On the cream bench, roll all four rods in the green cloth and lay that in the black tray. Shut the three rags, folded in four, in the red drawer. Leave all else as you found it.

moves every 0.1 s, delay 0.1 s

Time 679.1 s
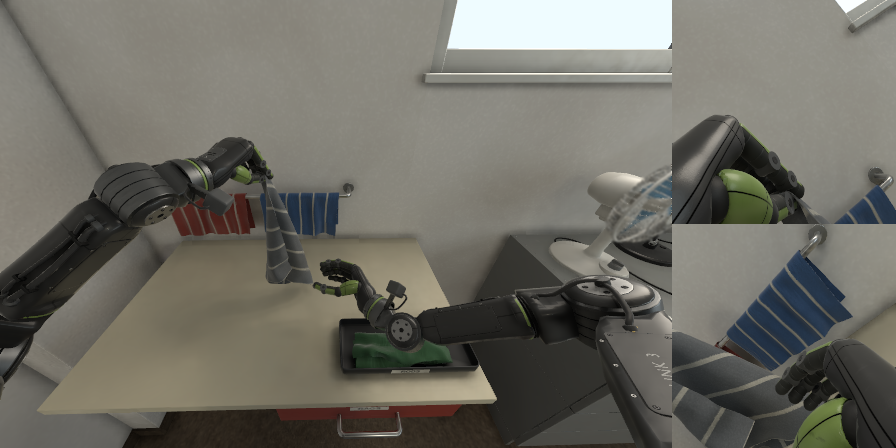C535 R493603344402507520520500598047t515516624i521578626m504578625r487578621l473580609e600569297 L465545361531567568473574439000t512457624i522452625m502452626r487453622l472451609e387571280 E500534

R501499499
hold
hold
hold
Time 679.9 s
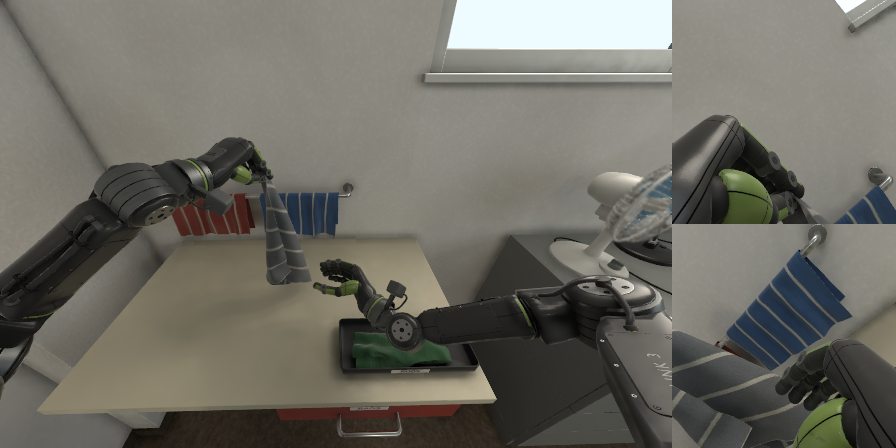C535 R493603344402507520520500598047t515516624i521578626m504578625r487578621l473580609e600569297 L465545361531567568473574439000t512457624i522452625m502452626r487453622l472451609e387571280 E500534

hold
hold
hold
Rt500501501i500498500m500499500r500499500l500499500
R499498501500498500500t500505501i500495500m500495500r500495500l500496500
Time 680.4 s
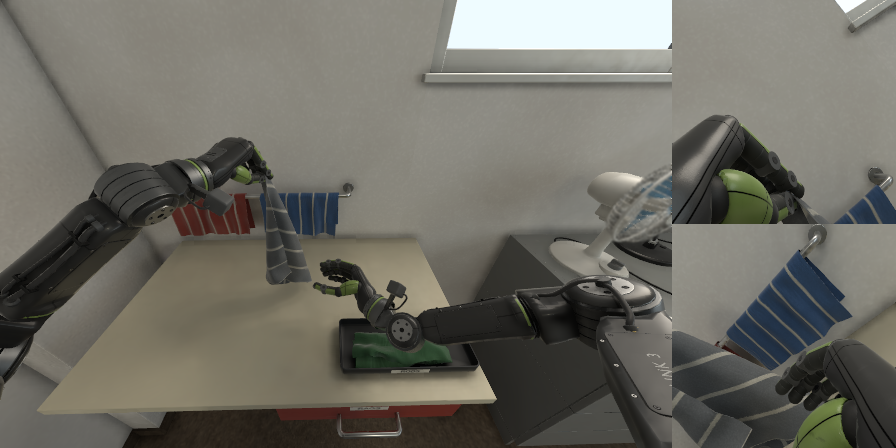C535 R493603344402507520520500598047t515516624i521578626m504578625r487578621l473580609e600569297 L465545361531567568473574439000t512457624i522452625m502452626r487453622l472451609e387571280 E500534

R496498503500495500500i500495500
R493498506500492500500t500503500i500498500m500499500l500496500
R490498507500489499500t500511498i500494499m500497500
R488497507500487499500t500501500i500499500m500499500
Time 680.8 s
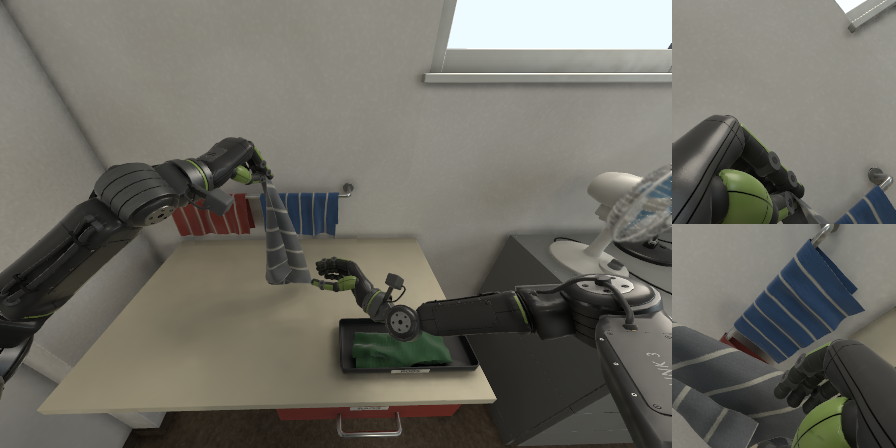C535 R491603346401507511511500599039t515520625i521573626m504574625r487574621l473576609e600569297 L465545361531567568473574439000t512457624i522452625m502452626r487453622l472451609e387571280 E500534

R486496507500486499500
R486497507500485499500e491508504
R486498506501485499500e488502507
R487498505501486499500e482491512
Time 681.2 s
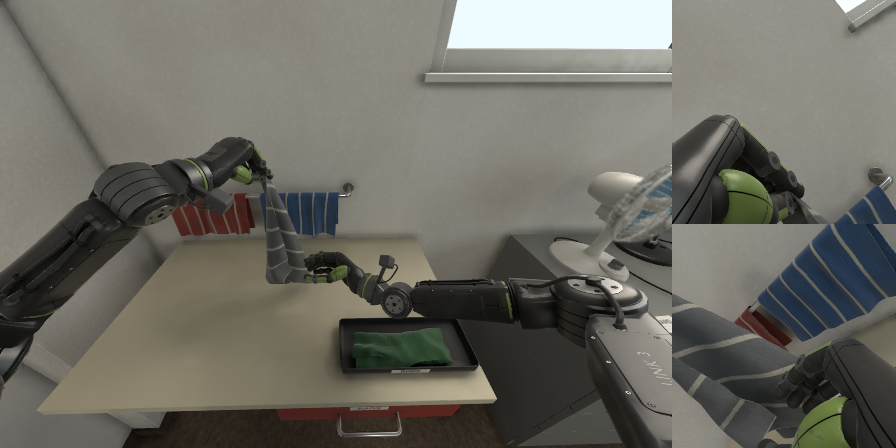C535 R485601349401508489489500599036t515522625i521572626m504572625r487573621l473575609e597570298 L465545361531567568473574439000t512457624i522452625m502452626r487453622l472451609e387571280 E500534

R486497504500486499500
R484497501500486499500
R482498498500487499500
R482498496499491499500
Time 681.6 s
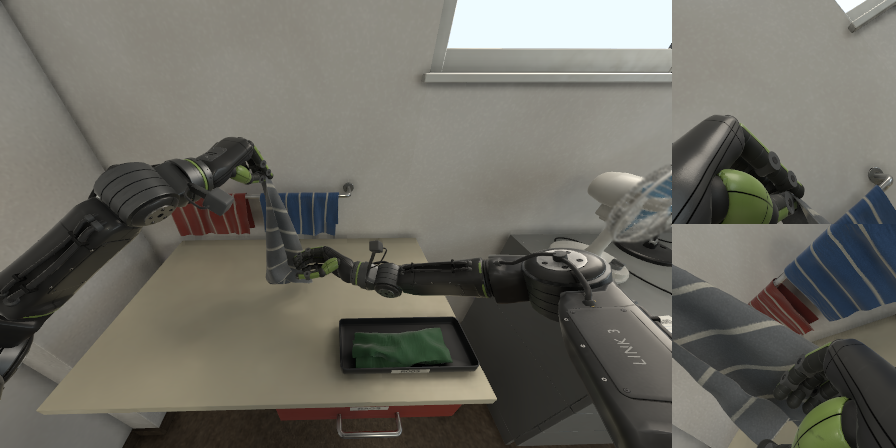C535 R478601350405510469469499595036t515521625i521572626m504572625r487573621l473575609e587563304 L465545361531567568473574439000t512457624i522452625m502452626r487453622l472451609e387571280 E500534

R485499494499495499500
R490499494500498500500
R494498495
R497498496
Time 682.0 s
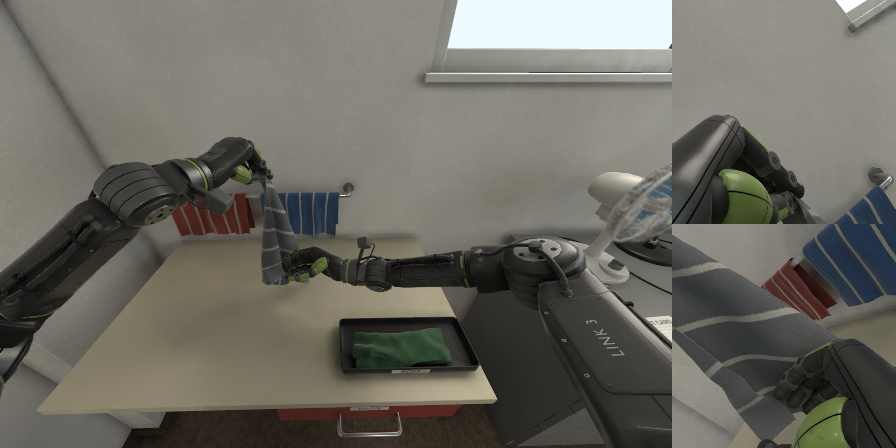C535 R472601348408511462462500593036t515521625i521572626m504572625r487573621l473575609e580560307 L465545361531567568473574439000t512457624i522452625m502452626r487453622l472451609e387571280 E500534

R499499498
hold
hold
hold
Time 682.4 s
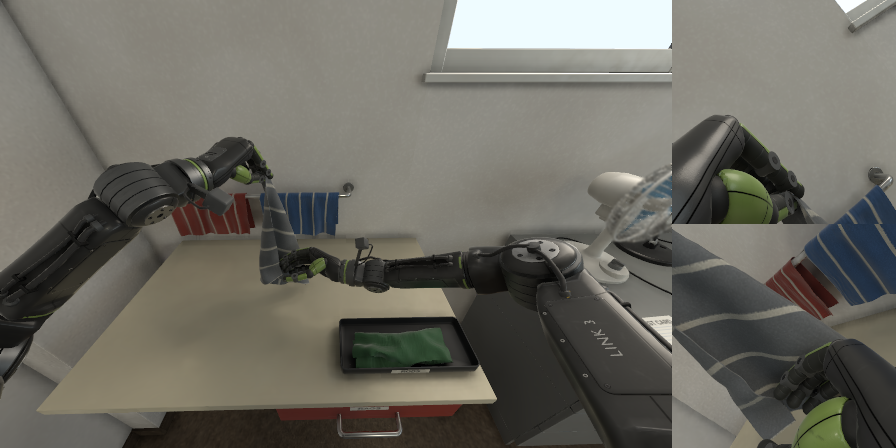C535 R471601347408511463462500593036t515521625i521572626m504572625r487573621l473575609e579561307 L465545361531567568473574439000t512457624i522452625m502452626r487453622l472451609e387571280 E500534

hold
hold
R502499498
hold
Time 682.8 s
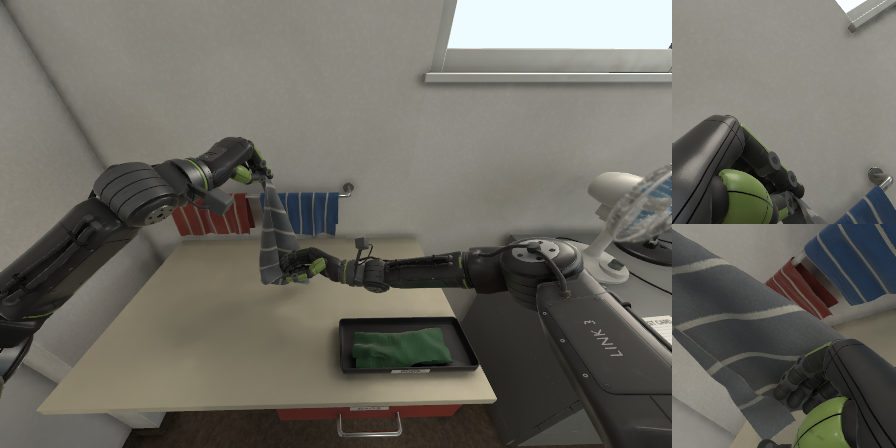C535 R471601347408511463462500593036t515521625i521572626m504572625r487573621l473575609e579561307 L465545361531567568473574439000t512457624i522452625m502452626r487453622l472451609e387571280 E500534

hold
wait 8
R501498499500501500500t500505500i500495500m500495500r500495500l500495500
R500498499500502500500
R500499498501504500500t500502500i500499500m499500500r500493500l500494500
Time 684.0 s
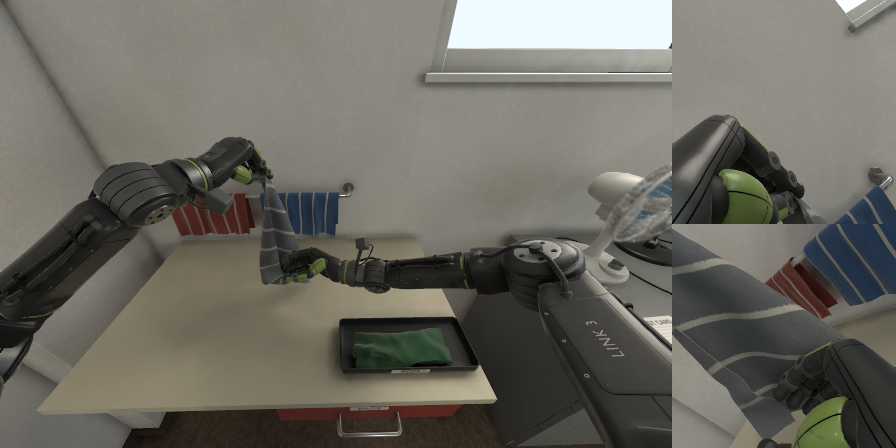C535 R471601347408511463463501593032t515523625i521570626m504570625r487571621l473573609e580561307 L465545361531567568473574439000t512457624i522452625m502452626r487453622l472451609e387571280 E500534

R500499498501505501500t500507498i500496499m500499499r500493500l500494500
R499499498500507501500t500501500i500499500m500499500r500499500l500499500
R498499498500508501500r500502500l500501500
R499500498500508500500
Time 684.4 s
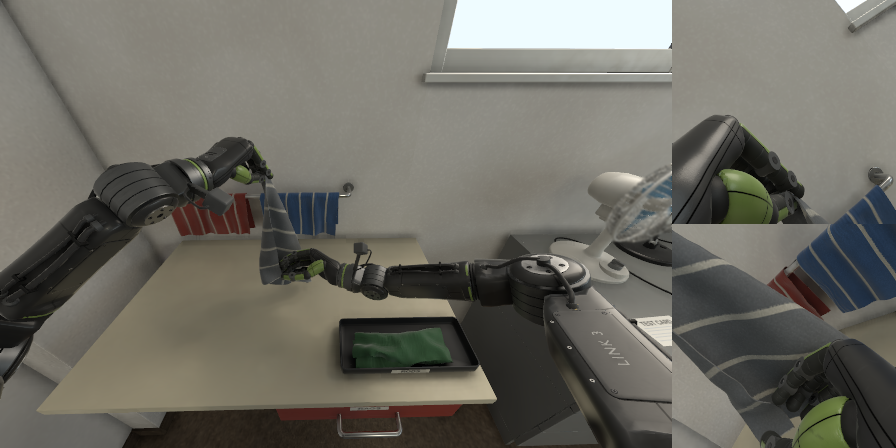C535 R470601347405510472471500596025t515528624i521567625m504568625r487565621l472568609e583567305 L465545361531567568473574439000t512457624i522452625m502452626r487453622l472451609e387571280 E500534

R500499498500507500500e508530489
R500498498500507500500
R499499497501506500500e501516494
R499499497501504500500
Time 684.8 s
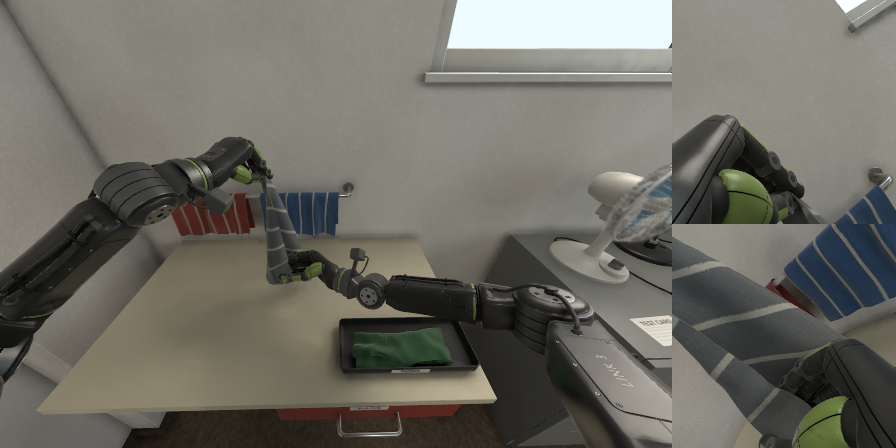C535 R469601347402510482481500598026t515526625i521567626m504568625r487568621l472569609e587579301 L465545361531567568473574439000t512457624i522452625m502452626r487453622l472451609e387571280 E500534

R499499498500503500500
R500499499
hold
hold
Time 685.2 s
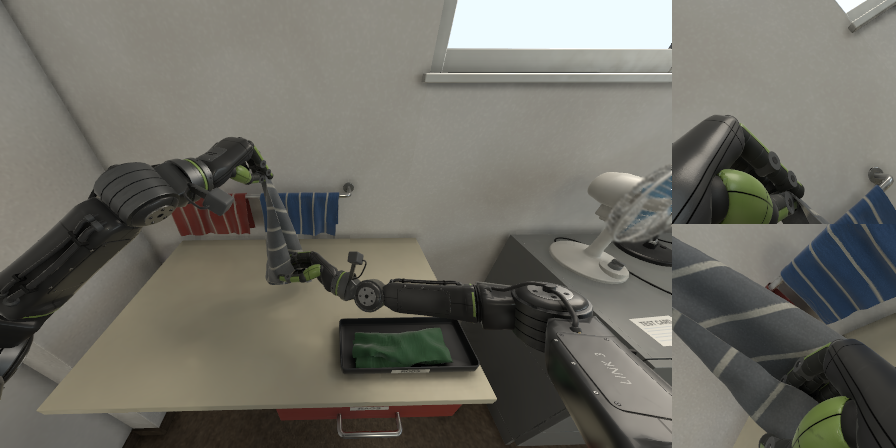C535 R469601347402510485485500599026t515526625i521567626m504568625r487568621l472569609e586578301 L465545361531567568473574439000t512457624i522452625m502452626r487453622l472451609e387571280 E500534

hold
hold
hold
hold
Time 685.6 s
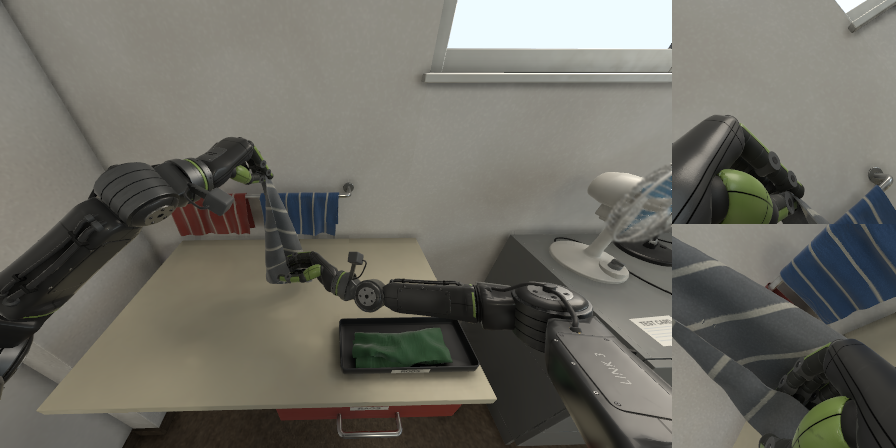C535 R469602347402510485485500599026t515526625i521567626m504568625r487568621l472569609e586578301 L465545361531567568473574439000t512457624i522452625m502452626r487453622l472451609e387571280 E500534

hold
hold
hold
hold
hold
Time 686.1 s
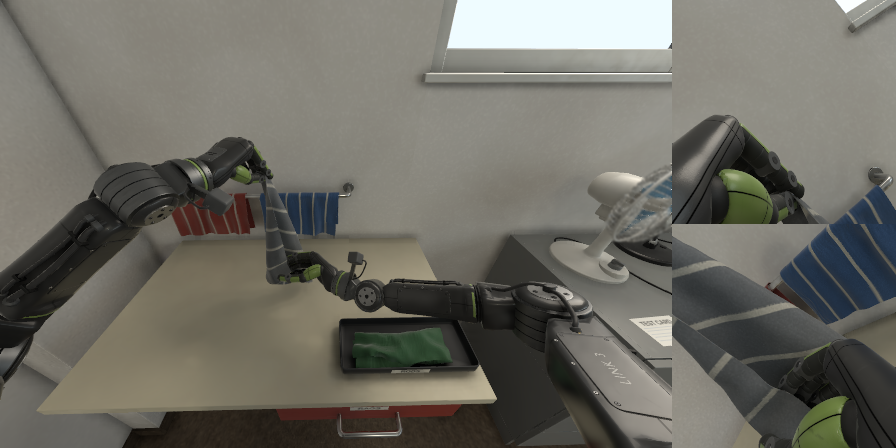C535 R469602347402510485485500599026t515526625i521567626m504568625r487568621l472569609e586578301 L465545361531567568473574439000t512457624i522452625m502452626r487453622l472451609e387571280 E500534

hold
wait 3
Rt500506500i500494500m500495500r500495500l500495500
hold
Rt500506500i500494500m500495500r500495500l500495500
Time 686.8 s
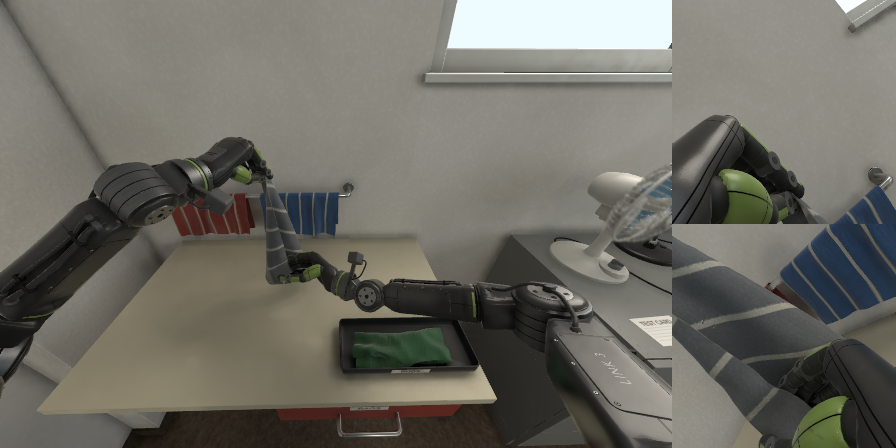C535 R469602347402510485485500599024t515527625i521566626m504567625r487567622l472569609e586578301 L465545361531567568473574439000t512457624i522452625m502452626r487453622l472451609e387571280 E500534

R501498499500501500500t500506500i500494500m500495500r500495500l500495500
Rt500505500i500494500m500495500r500495500l500495500
R500499498t500505500i500494500m500495500r500495500l500495500
Rt500506500i500493500m500495500r500495500l500494500
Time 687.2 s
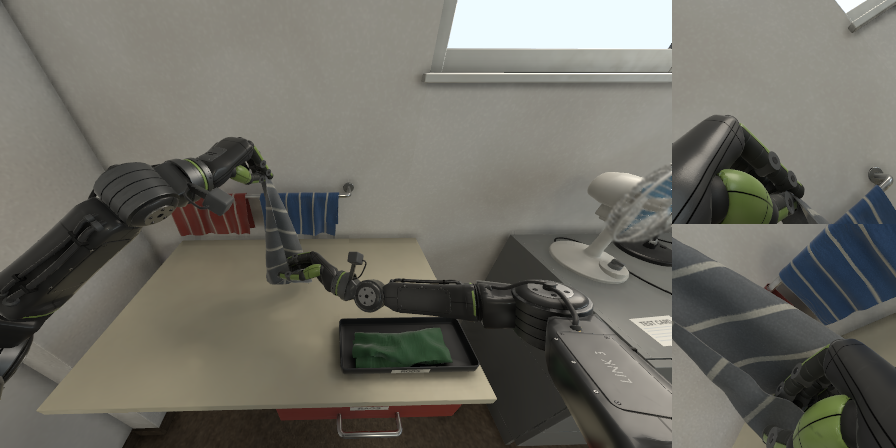C535 R469601347402511486486500599009t515535625i521558626m504560625r487560622l472562609e586577302 L465545361531567568473574439000t512457624i522452625m502452626r487453622l472451609e387571280 E500534

Rt499505500i500493500m500495500r500495500l500494500
R501498499t499506500i500492499m500495500r500495500l500494500
Rt500508499i500493498m500495500r500495500l501494500
Rm500494500r500495500l501494500
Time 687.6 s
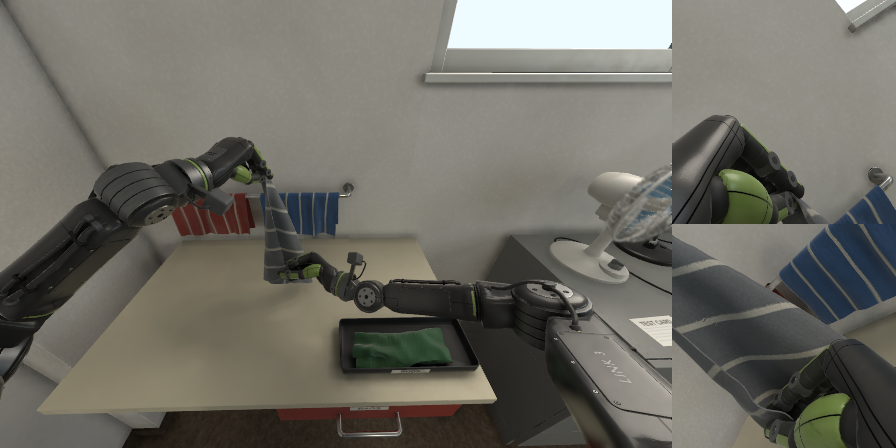C535 R469602347402510486486500599000t515539626i521553626m504554626r487554622l472555609e586578302 L465545361531567568473574439000t512457624i522452625m502452626r487453622l472451609e387571280 E500534

Rt500504498i500496498m500494499r500495500
Rt501509497i499494498m500497498r500495500
Rt502521493i498488496m501495497r500497500
Rt503532487i498484493m501493495
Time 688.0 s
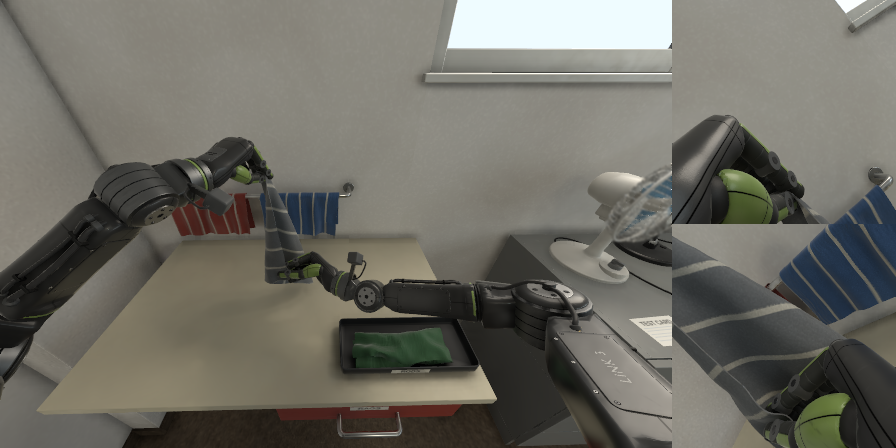C535 R469601347402510486486500599000t514537626i522551626m504551626r487548622l473549610e586577302 L465545361531567568473574439000t512457624i522452625m502452626r487453622l472451609e387571280 E500534

Rt504536484i498481491m501491495
Ri499480491
hold
hold
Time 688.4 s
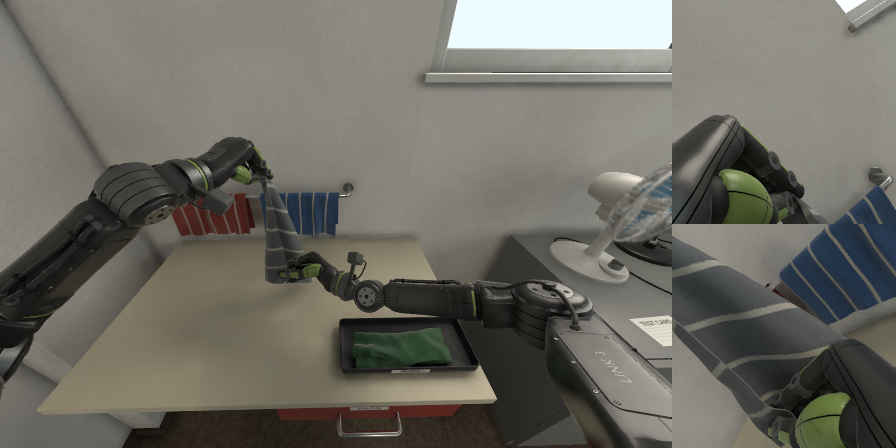C535 R469601347402510486486500599000t513541625i521553626m504552626r487547622l473549609e586577302 L465545361531567568473574439000t512457624i522452625m502452626r487453622l472451609e387571280 E500534

Rt506531485
hold
hold
hold
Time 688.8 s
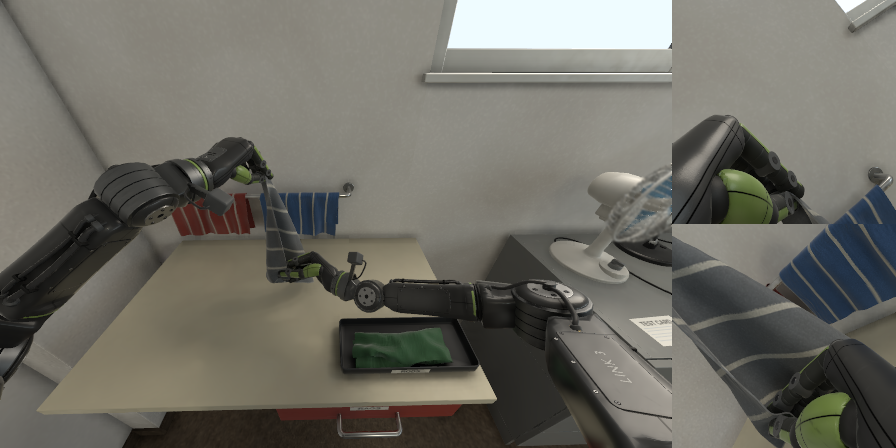C535 R469601347402510486486500599000t513542625i521552626m504552626r487547622l473549609e586577302 L465545361531567568473574439000t512457624i522452625m502452626r487453622l472451609e387571280 E500534

hold
R502498499501498499500
R503498499501496498500 L501499498
R504498500501495497500e504522490 L501500497500499501500
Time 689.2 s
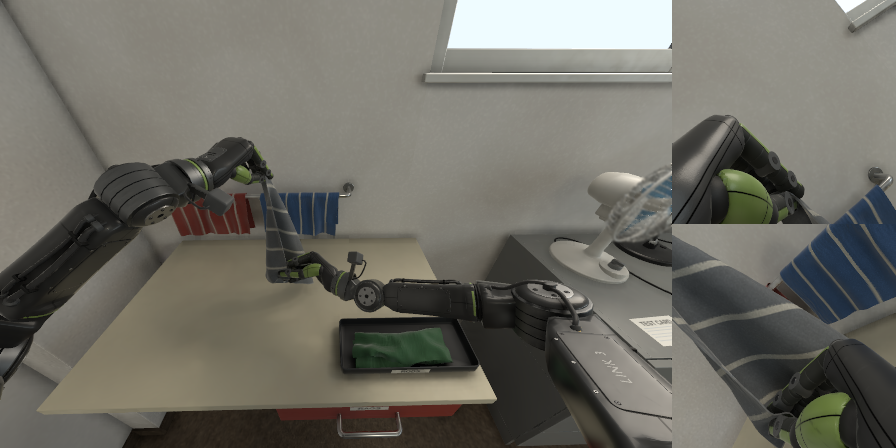C535 R469601347402511485485500599000t513542625i521552626m504552626r487547622l473549609e587578301 L465545361531567568473574439000t512457624i522452625m502452626r487453622l472451609e387571280 E500534

R505497501501494496500e501540483 L501500496500498501500
R508497502501492495500e497546479 L501500496
R510497503502491494500e493535484 L501500496500498500500
R509494501503489494500e493516493 L501501496499498501500
